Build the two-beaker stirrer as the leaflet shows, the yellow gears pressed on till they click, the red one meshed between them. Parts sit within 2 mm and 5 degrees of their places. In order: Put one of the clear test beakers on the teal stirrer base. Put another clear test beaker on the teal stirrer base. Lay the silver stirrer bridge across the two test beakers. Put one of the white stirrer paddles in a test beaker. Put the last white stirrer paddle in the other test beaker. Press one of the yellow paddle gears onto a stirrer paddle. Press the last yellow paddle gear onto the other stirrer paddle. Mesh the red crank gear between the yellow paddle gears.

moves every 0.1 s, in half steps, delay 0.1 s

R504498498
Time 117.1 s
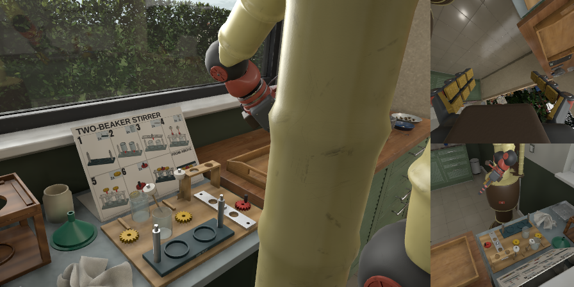C522 R555574414566573519489485598132e545458327

B503501500
B511502500
B521503500
B528504500
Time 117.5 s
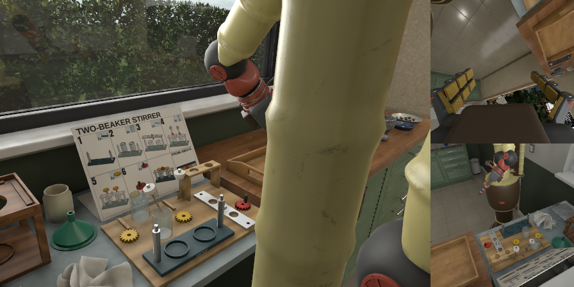C522 R554574415566573519489485598132e544458329

B529505500
B525504500
B517503500
hold
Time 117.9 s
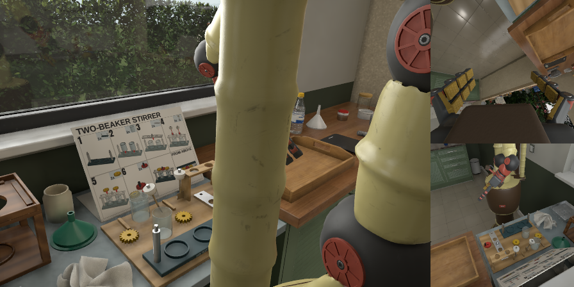C522 R549575428566573518489486598132e540458339

hold
hold
hold
hold
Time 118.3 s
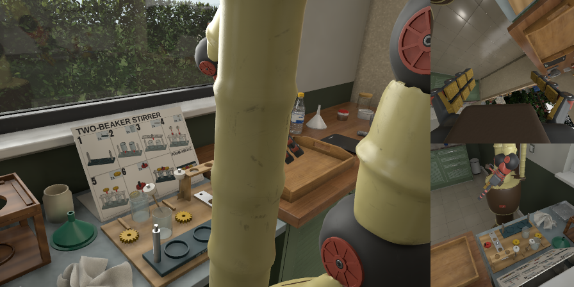C522 R549573426566573519489485598132e540457340

hold
hold
hold
R481498494506508512460
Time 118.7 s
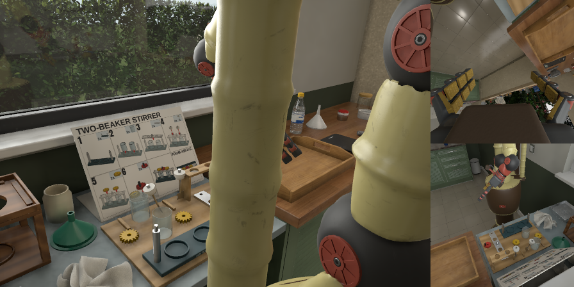C522 R549574428566573518489485598132e539458341

R455502496513516525460
R429500498518524536460
R416498499519528542500
R406492497519532546460
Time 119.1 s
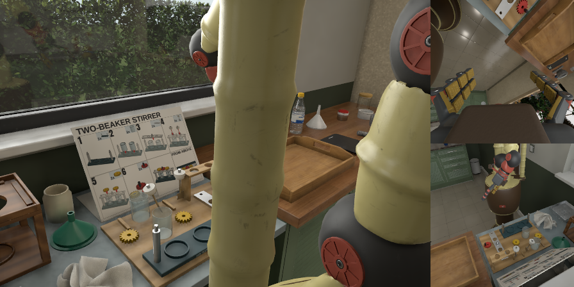C522 R538575427555582519505474596127e540457339

R402486497519532549460
R396476500518532552460
R395470502516534553462
R395462502513534552500
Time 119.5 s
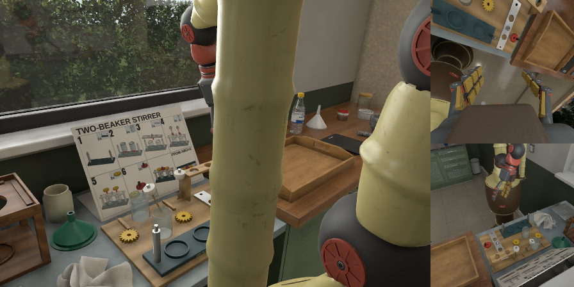C522 R517572427530593521537469587093e541456334

R395456502511532553500
R397450501511532551500
R401444500508532550500
R410442500506528546500
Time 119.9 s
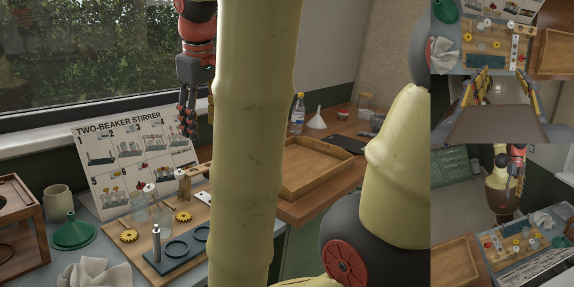C522 R495564428502597525566479572069e544454329

R421444500504524543500
R437452501502520535500
R455460501500516527500
R477476499499508516500
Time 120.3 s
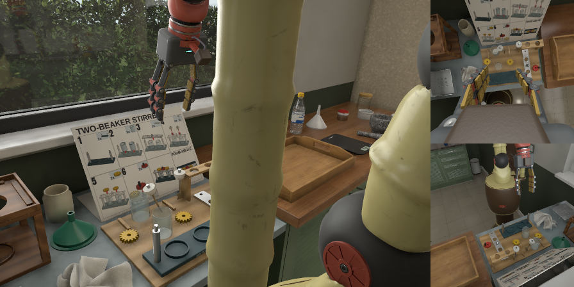C522 R479553428482594530581497559069e546454325

R493488499
R502494499501500502500
R504496498
hold
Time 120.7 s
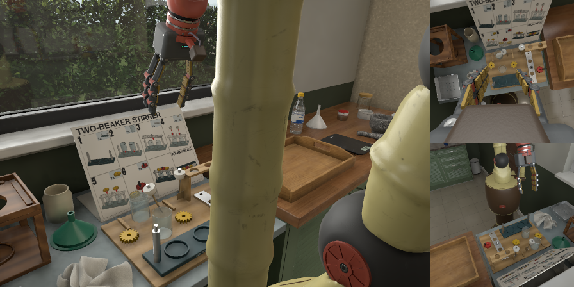C522 R477552429478593530582501557069e546453324

hold
hold
R504496498
R505494497
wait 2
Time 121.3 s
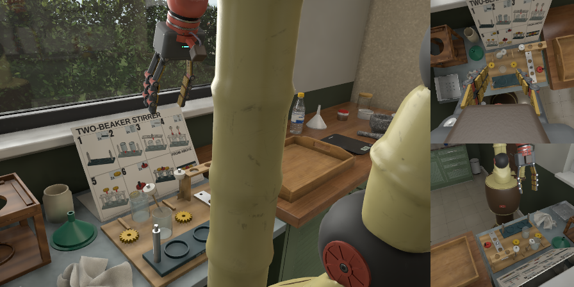C522 R477551428478593530582501557069e547453324

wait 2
R504498498
R504504498e497508504
R504514498e497518504
R503524496e496526505
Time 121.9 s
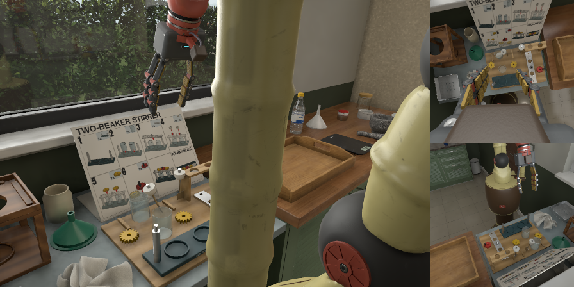C522 R477552428478593530582501557069e547454323

R504530498e496534505
R504538498e497540506
R504546498e497544506
R504550498e495544507
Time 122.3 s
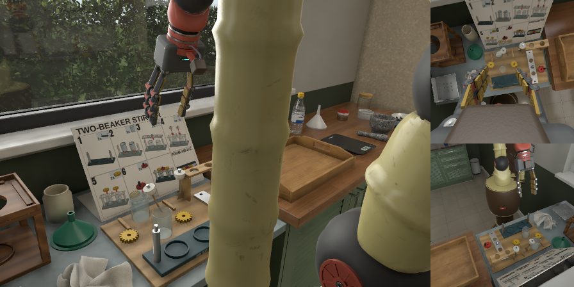C522 R477559428478593530582501557069e547460324

R504544498e497544506
R504542498e497544506
R503536496e497544504
R503538496e497544504
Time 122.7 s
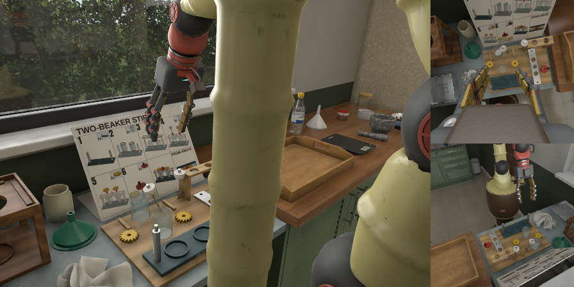C522 R477569428478593530582501557069e546470324

R504538498e497544504
R504542498e497544506
R504540498e497544506
R502542499e497544506
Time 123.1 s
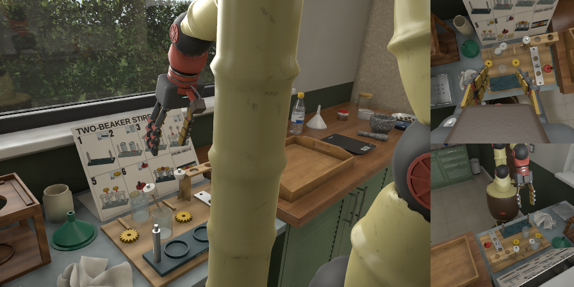C522 R477578428478593530582501557069e546479324

R502540499e496544505
R504542498e497544506
R504538498e497542504
R504536498e497542504
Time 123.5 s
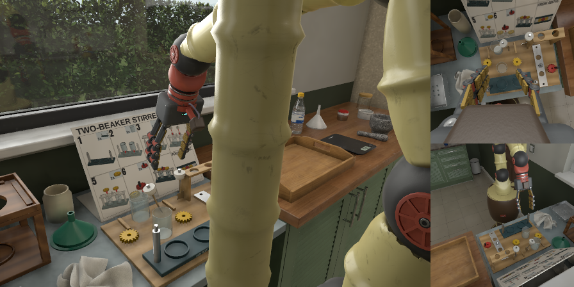C522 R477587428478593530582501557069e546488324

R504538498e497542504
R504538498e496542505
R502536499e497542504
R502536499e497542504
